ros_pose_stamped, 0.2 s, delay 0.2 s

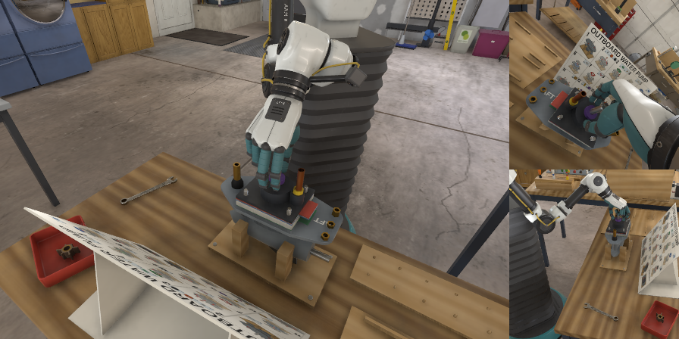R 504 -326 240, 0 0 -100, 77 -64 0, 39, tips 15 19 125, 24 73 125, 6 74 125, -10 42 65, -21 39 59. Base. Camera 891 -458 562, -77 18 -61, 21 98 1
pose: {position: {x: 0.5043, y: -0.3259, z: 0.2402}, orientation: {x: -0.904, y: -0.427, z: 0.000, w: 0.000}}
gripper: {position: 0.0391}
thumb: {thumb_x: 0.0150, thumb_y: 0.0194, thumb_z: 0.1246}
index: {index_x: 0.0238, index_y: 0.0733, index_z: 0.1250}
middle: {middle_x: 0.0062, middle_y: 0.0737, middle_z: 0.1252}
ring: {ring_x: -0.0098, ring_y: 0.0415, ring_z: 0.0646}
little: {little_x: -0.0214, little_y: 0.0390, little_z: 0.0593}
base: {forward: 0.0000, left: 0.0000, turn_left: 0.000}

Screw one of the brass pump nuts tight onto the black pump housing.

pose: {position: {x: 0.5041, y: -0.3263, z: 0.2932}, orientation: {x: -0.904, y: -0.427, z: 0.000, w: 0.000}}
gripper: {position: 0.0395}
thumb: {thumb_x: 0.0142, thumb_y: 0.0189, thumb_z: 0.1247}
index: {index_x: 0.0238, index_y: 0.0734, index_z: 0.1250}
middle: {middle_x: 0.0061, middle_y: 0.0738, middle_z: 0.1251}
ring: {ring_x: -0.0098, ring_y: 0.0405, ring_z: 0.0657}
little: {little_x: -0.0211, little_y: 0.0391, little_z: 0.0595}
